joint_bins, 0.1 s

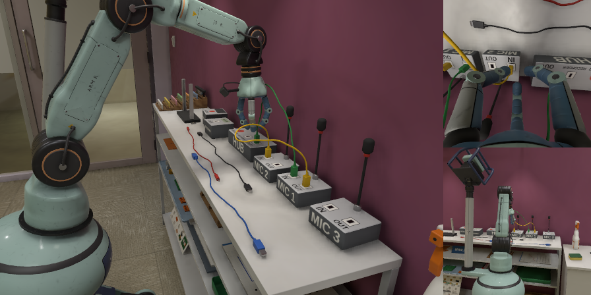R joints -11 13 84 -8 70 -48, 496 74 148, 6 -8 -100, 47 88 -4, 29, tips 0 -22 147, 19 11 147, -20 11 146. Torso joints 156. Base. Camera 113 -781 424, 29 89 -35, 95 -31 0

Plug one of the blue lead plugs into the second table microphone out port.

130 121 137 117 126 123 51 128 128 128 128 128 128 128 128 128 128 128 128 128
